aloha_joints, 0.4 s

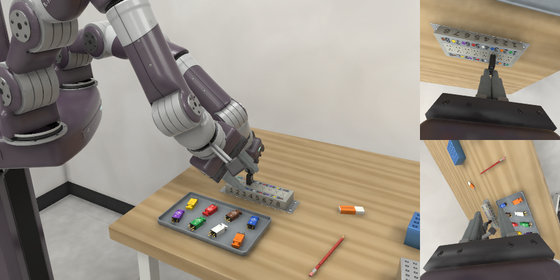R joints 36 36 4 111 77 40 134, 496 -333 213, 56 36 -74, -63 -40 -67, 36. L joints -39 74 7 45 142 -62 -66, 563 -61 85, 32 44 -84, -81 59 0, 6. Torso joints 750. Camera 377 -993 586, 7 91 -40, 100 -8 -1
[-0.678, 1.298, 0.126, 0.779, 2.470, -1.076, -1.149, 0.06, 0.623, 0.633, 0.064, 1.944, 1.346, 0.691, 2.347, 0.38, 0.750]

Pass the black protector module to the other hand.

[-0.674, 1.354, 0.116, 0.741, 2.475, -1.067, -1.153, 0.00, 0.622, 0.638, 0.060, 1.937, 1.338, 0.691, 2.359, 0.38, 0.749]
